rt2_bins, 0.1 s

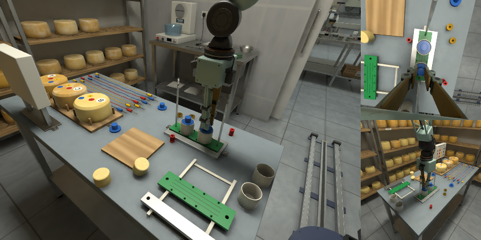R 748 187 113, 0 0 -100, 0 -100 0, 25. Base. Camera 529 717 496, 45 -70 -56, -82 -57 6

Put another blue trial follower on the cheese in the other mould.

0 128 128 127 128 128 128 225 128 128 128
